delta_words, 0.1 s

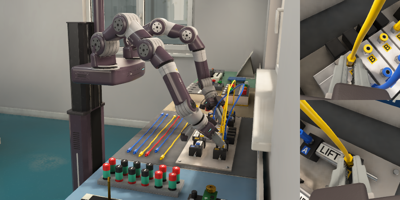R 284 480 1260, 66 72 23, 33 0 -94, 12. L 367 482 1588, 31 71 -63, -89 -1 -45, 12. Base. Camera 559, 0 23 97, 100 0 0

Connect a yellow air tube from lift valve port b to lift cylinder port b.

R right 1 up 1 near 1 tipaway 0 open 10 L up 1 near 1 tipnear 1 open 10 B500500500
